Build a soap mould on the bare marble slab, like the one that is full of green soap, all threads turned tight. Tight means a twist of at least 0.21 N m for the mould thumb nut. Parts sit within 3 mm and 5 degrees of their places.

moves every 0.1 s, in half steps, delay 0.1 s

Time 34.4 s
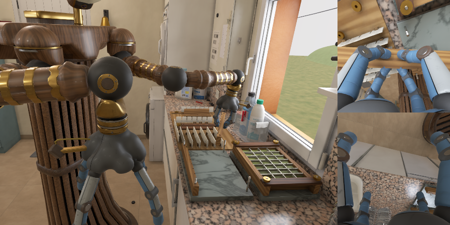C520 R476592355500600500545500589196t500390679i609500679m500609679r391500679e372533355 L585625546486599505552511415030t500524678i524502677m498474678r473497678e509547488

L517486385498478498500e475488479
Re508508498 L515492386498478498500t500489494i492491496m510512494e478498483
L519490385500480498500e478494485
L518496389500480498500e490496490
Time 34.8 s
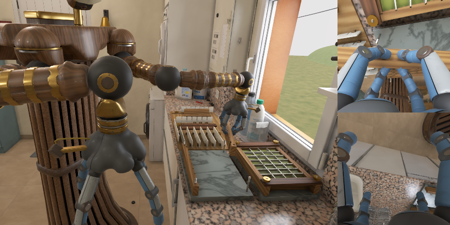C520 R476591355500600500545500589196t500390679i609500679m500609679r391500679e372533355 L589622520486599502565511425030t500524678i524502677m498474678r473497678e502546482

L516498392498480498500e492498494
L513502411498482498500
L508514445498488498500
L502516475498494498500
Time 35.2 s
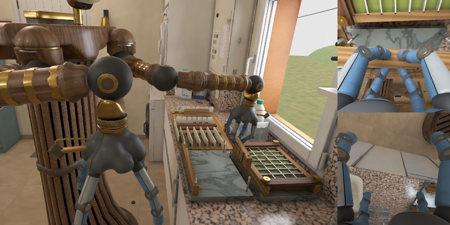C520 R476591355500600500545500589196t500390679i609500679m500609679r391500679e372533355 L592623498487599501575511435030t500524678i524502677m498474678r473497678e499545480

hold
hold
L499496504
hold
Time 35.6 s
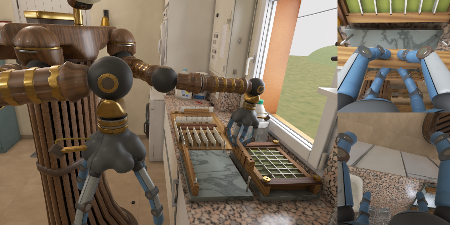C520 R476591355500600500545500589196t500390679i609500679m500609679r391500679e372533355 L592625496487599500576510436030t500524678i524502677m498474678r473497678e498546480

L500502502
L500512502500498500500
L501518504500496498500
L500520502500496498500
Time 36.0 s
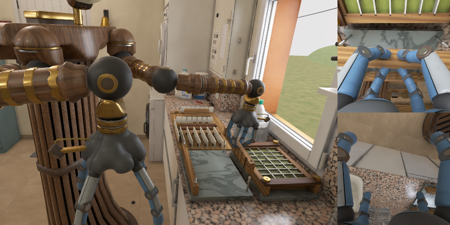C520 R476591355500600500545500589196t500390679i609500679m500609679r391500679e372533355 L593627496487599500577510437030t500524678i524502677m498474678r473497678e499547480

L500520502502496498500
L500518502502496498500
L498512502
Le507502505
